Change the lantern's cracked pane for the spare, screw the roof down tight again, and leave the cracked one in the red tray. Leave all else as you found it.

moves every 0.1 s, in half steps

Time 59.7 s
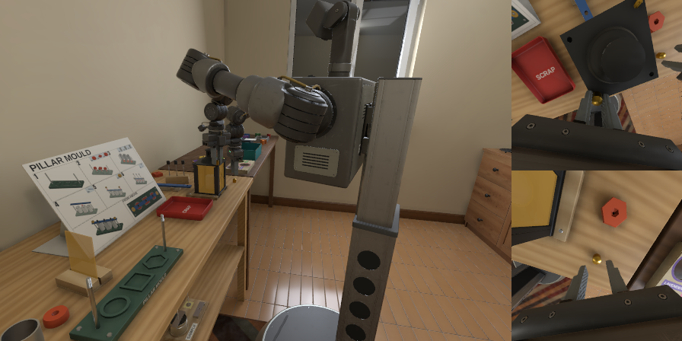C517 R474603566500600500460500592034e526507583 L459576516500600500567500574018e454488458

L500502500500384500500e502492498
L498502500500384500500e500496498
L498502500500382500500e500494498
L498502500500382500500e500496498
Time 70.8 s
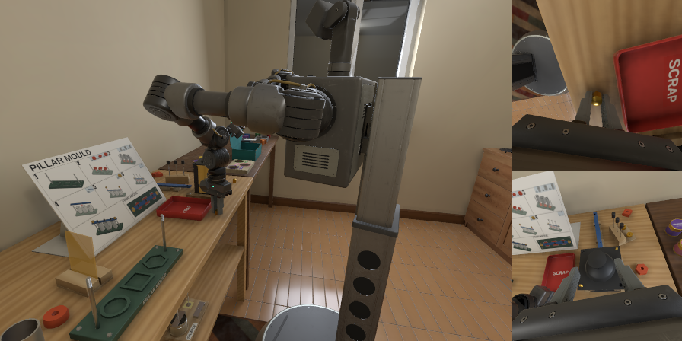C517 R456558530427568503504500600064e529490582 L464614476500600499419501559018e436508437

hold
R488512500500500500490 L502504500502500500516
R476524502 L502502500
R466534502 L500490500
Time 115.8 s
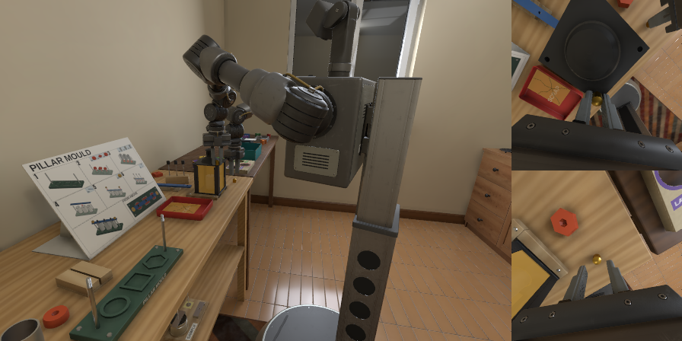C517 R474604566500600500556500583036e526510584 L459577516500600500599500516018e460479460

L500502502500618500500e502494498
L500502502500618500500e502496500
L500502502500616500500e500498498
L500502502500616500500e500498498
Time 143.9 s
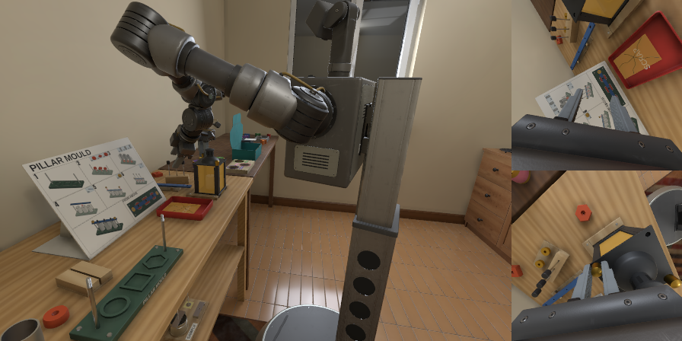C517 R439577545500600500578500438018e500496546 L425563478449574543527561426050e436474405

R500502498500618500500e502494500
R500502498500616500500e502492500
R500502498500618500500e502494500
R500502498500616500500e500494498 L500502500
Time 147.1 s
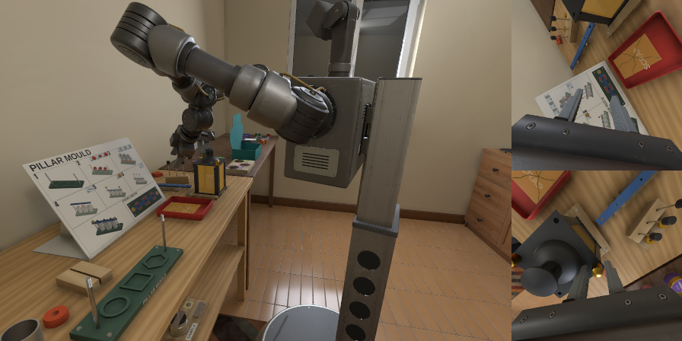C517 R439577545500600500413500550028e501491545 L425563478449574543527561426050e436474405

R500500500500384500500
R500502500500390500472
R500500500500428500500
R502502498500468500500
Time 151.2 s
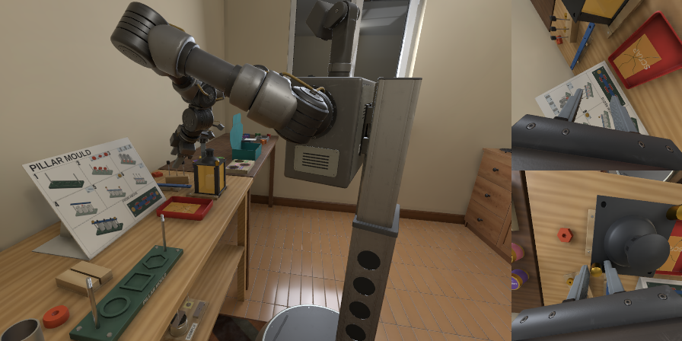C517 R439577545500600500515500401028e501491545 L426563478449574543527561426050e436474405

R500502500500384500500e502496502
R500504500500384500500e502496502
R500502500498384500500e502496502
R502502500500382500500
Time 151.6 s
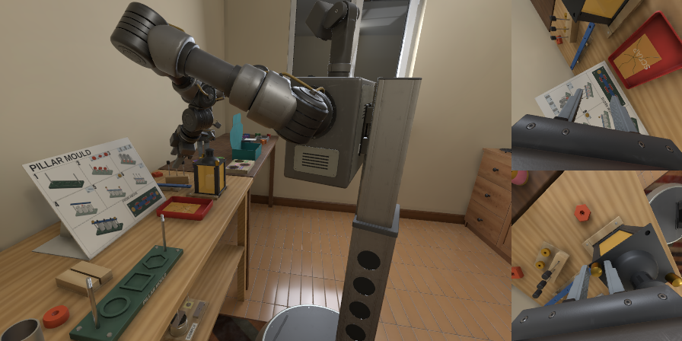C517 R439577545500600500588500453028e501491545 L425563478449574543527561426050e436474405

R500500500500382500500e500496498
R500500500500382500500
R500502500500386500500e500498500
R502502500500384500500e500498500
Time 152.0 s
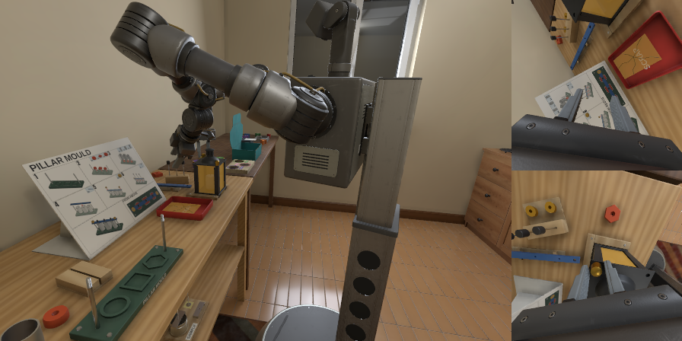C517 R439577545500600500594500534028e501491545 L425563478449574543527561426050e436474405

R500502500500384500500e500500500
R500502500500382500500e500496498
R500502500500382500500e500496498
R500502500500382500500e502496500
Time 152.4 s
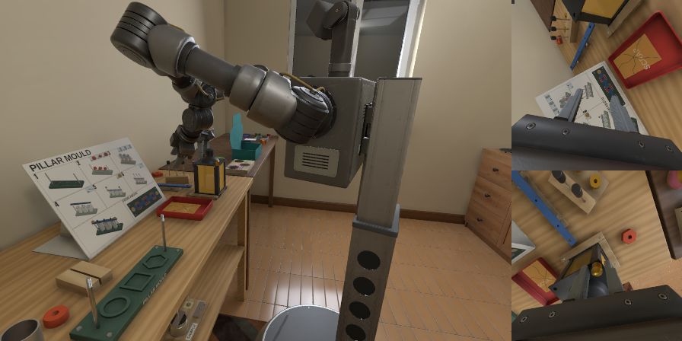C517 R439577545500600500538500592028e501491545 L426563478449574543527561426050e436474405

R500502500500384500500
R500502500500384500500e502492500 L500502500
R502502500500382500500e502496502
R502502500500382500500e500500502
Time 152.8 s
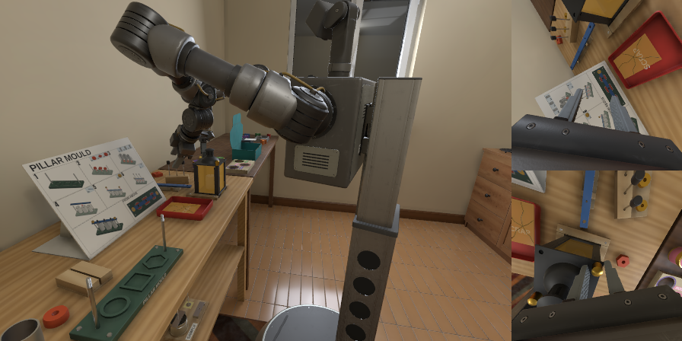C517 R440577545500600500458500591028e501491545 L426563478449574543527561426050e436474405

R500502500500384500500
R500502500500384500500e500494498
R500502500500384500500e500500500
R500502500500384500500
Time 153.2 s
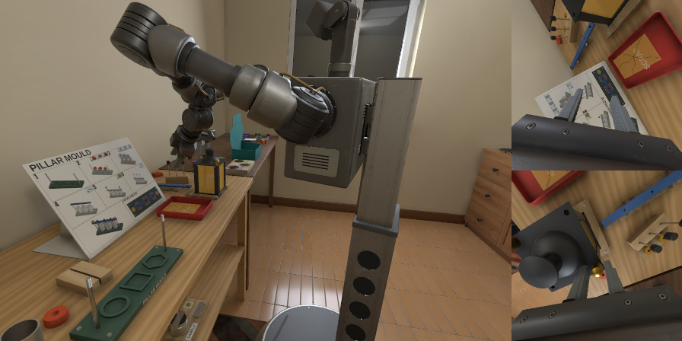C517 R439577545500600500405500531028e501491545 L425563478449574543527561426050e436475405

R500502500500390500472
R502502500500428500500
R502502498500470500500
R502502500500494500500
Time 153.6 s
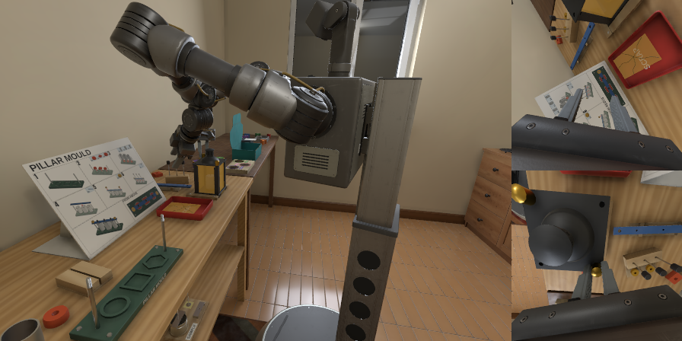C517 R439577545500600500401500488018e501488544 L425563478449574543527561426050e436474405

hold
hold
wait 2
R500502500500544500500
R500502500500586500500
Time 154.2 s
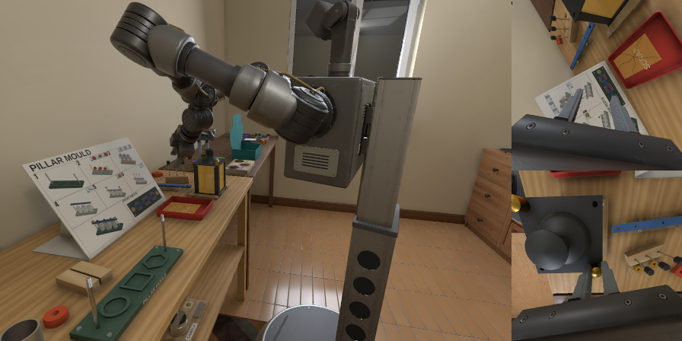C517 R439577545500600500400500507018e501489545 L425563478449574543527561426050e436474405

R500502500500608500500
R502502500500608500500
R502502500500608500500
R502502500500608500500
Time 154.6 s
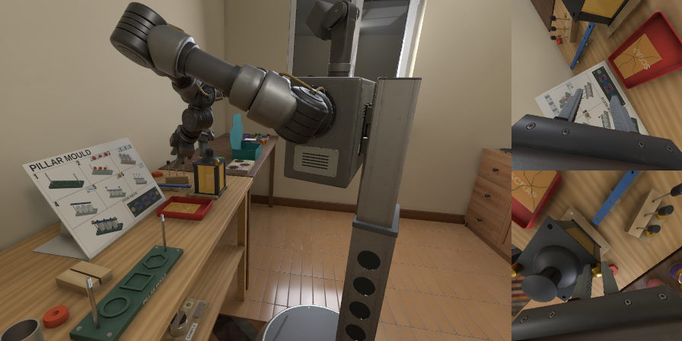C517 R439577545500600500433500574018e501494546 L425563478449574543527561426050e436474405

R502502498500608500500e502510506
R502502498500610502500e500500502
R502502498500610500500e502494500
R502502498500608500500e502492500
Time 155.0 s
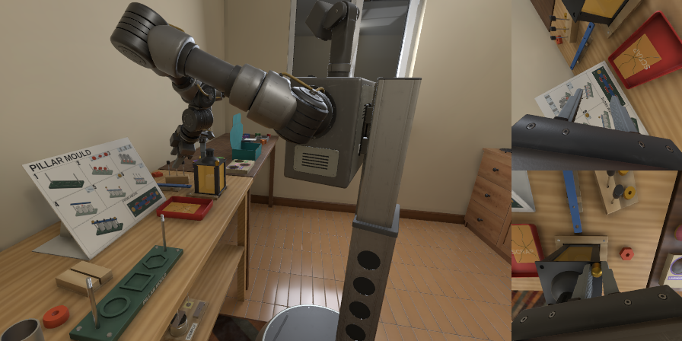C517 R439577545500600500505500600018e500495546 L425563478449574543527561426050e436475405

R502502498500608500500e502492500
R502502498500610500500
R502502498500608500500e502498502
R502502498500608500500e502492500
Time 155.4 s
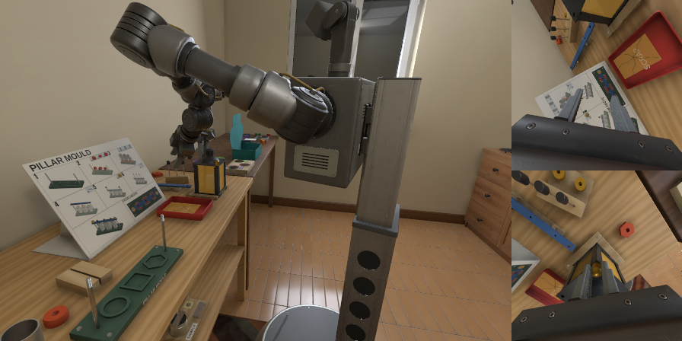C517 R439577545500600500573500568018e500496546 L425563478449574543527561426050e436474405

R502502498500608500500e502486498
R500502498500608500500
R500502498500608500500e500496498
R500502498500608500500
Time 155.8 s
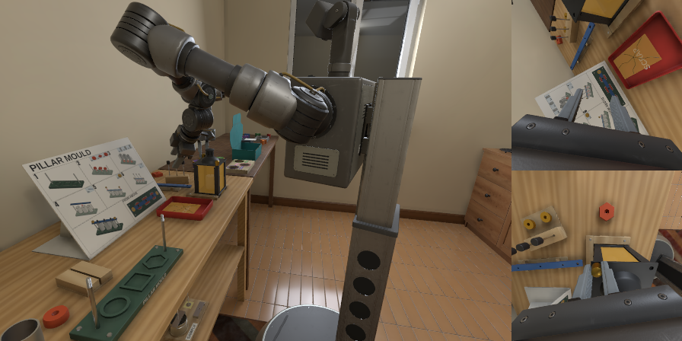C517 R439577545500600500600500507018e500496546 L425563478449574543527561426050e436474405

R500502498500608500500e502492500
R500500498500608500500e504490502
R500500498500610500500e502488498
R500500498500612500500
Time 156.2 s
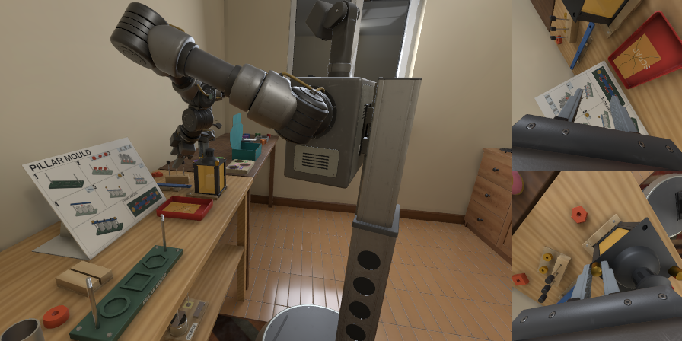C517 R439577545500600500570500429019e500495546 L425563478449574543527561426050e436475405

R502502500500612500500e500496500
R502502500500610500500e502492500
R502502498500610500500e502492500
R500502498500602500500e502496500
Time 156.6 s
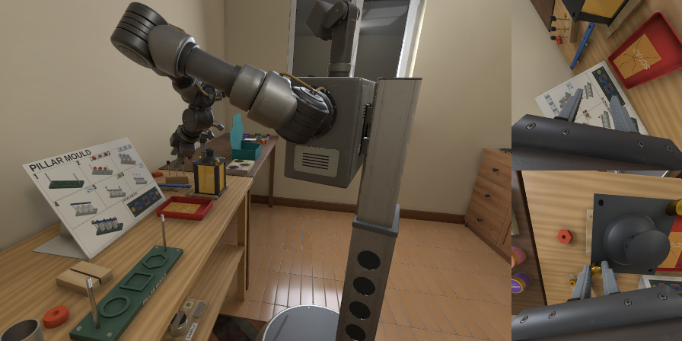C517 R439577545500600500501500400019e500495546 L426563478449574543527561426050e436475405

R500502498500568500500
hold
hold
hold
R502502498500500500516
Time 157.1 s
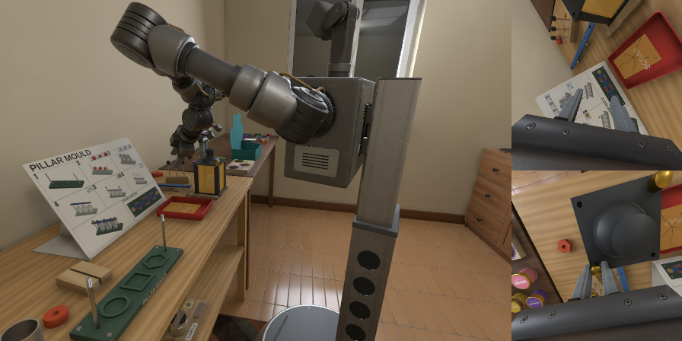C517 R439577545500600500481500402018e500496546 L425563478449574543527561426050e436474405

hold
hold
hold
R500490500
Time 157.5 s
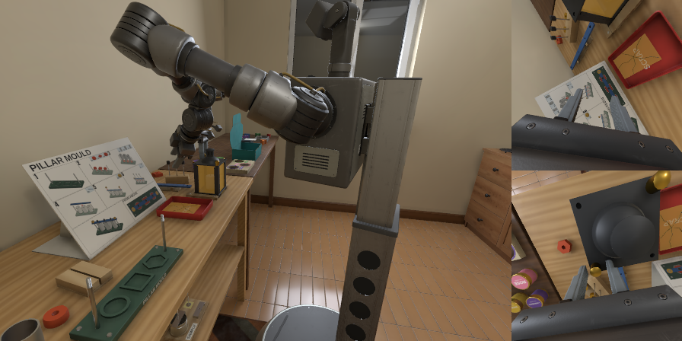C517 R439577545500600500481500402034e500496546 L425563478449574543527561426050e436474405

R500468500
R508450508502496504516e522448518
R524446520508486512500e544430554
R542456534514478516500
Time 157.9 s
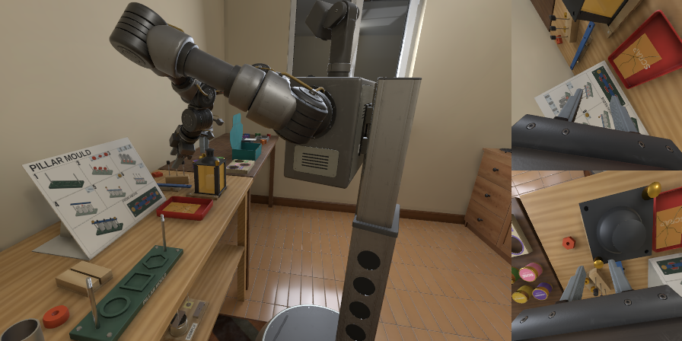C517 R441569547497600503484502401049e504487551 L425563477449574543527561426050e436474405

R554474542518474520500
R558490548520474520500
R558498548520474520500
R560500546520474518500
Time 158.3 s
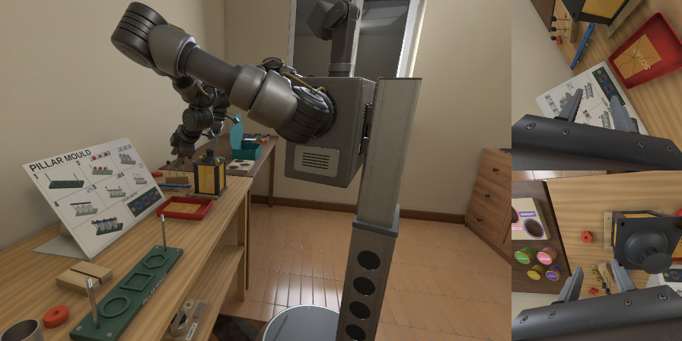C517 R452565556481597515501515401050e519480569 L426563478449574543527561426050e436474405

R562498546522474518500
R564500546524474518500e572480554
R564500548524474518500e574482550
R562500548524476516500
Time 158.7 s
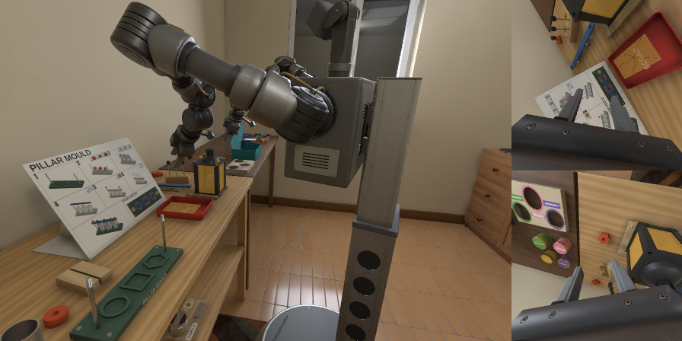C517 R465564566464590525516532407050e534477581 L426563478449574543527561426050e436474405

R560498548526476514500
R560500546528476514500
R558500544526478514500
R550498538522482512500
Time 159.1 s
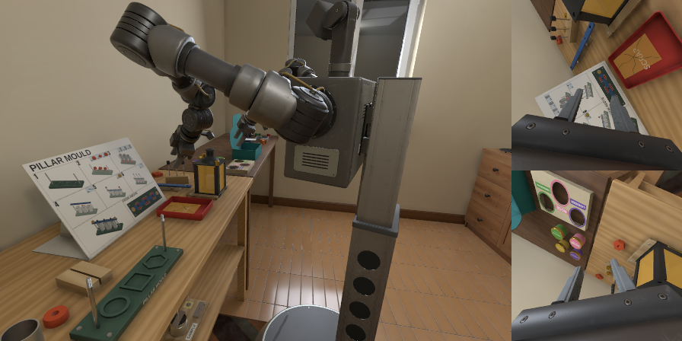C517 R477563575450580534527551418050e549479590 L425563478449574543527561426050e436474405

R538500530518488508500
R522500518512492504500
R508502506
hold
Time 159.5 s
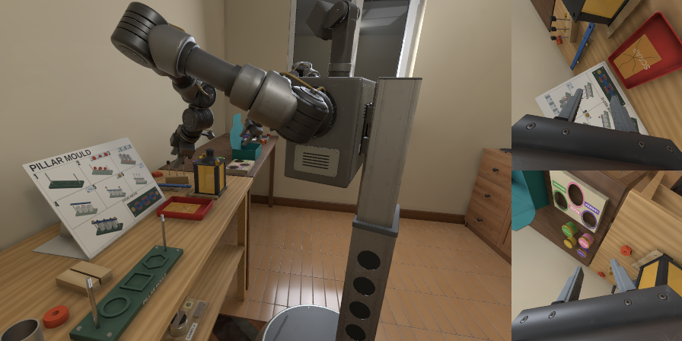C517 R483563580445574537529559425050e556481594 L426563478449574543527561426050e436474405

R500504500500500500500
hold
hold
hold
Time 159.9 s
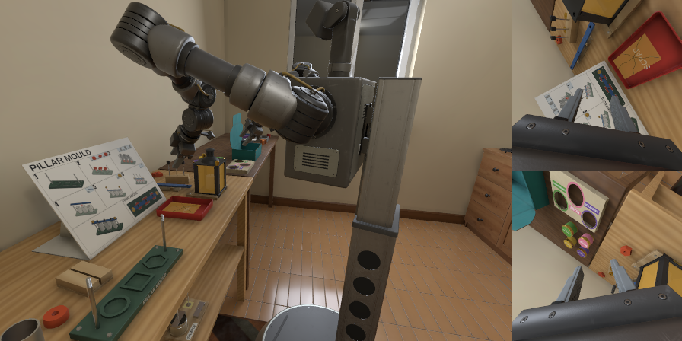C517 R483563580445574537529559425050e556481594 L426563478449574543527561426050e436474405

hold
hold
hold
hold
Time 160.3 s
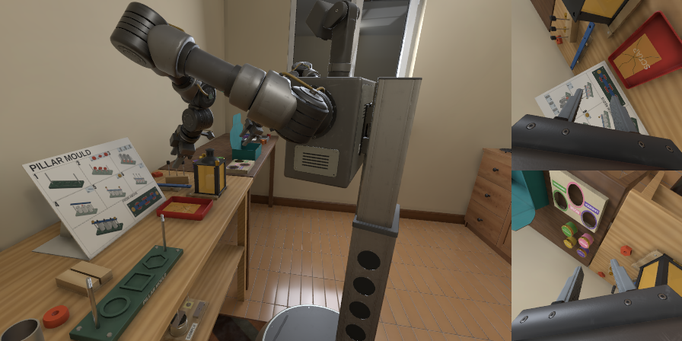C517 R483563580445575537529559425050e556481594 L425563478449574543527561426050e436474405

hold
hold
hold
hold
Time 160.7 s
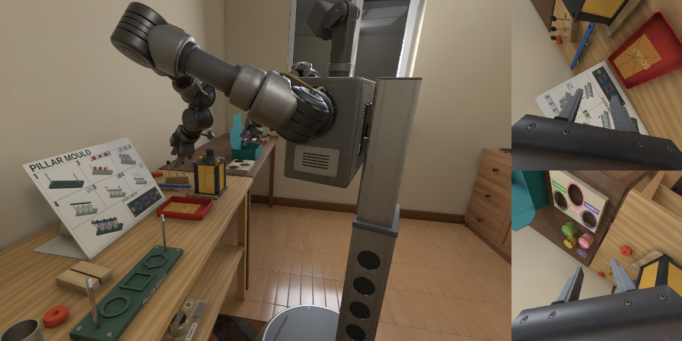C517 R483563580445575537529559425050e556481594 L426563478449574543527561426050e436474405

done
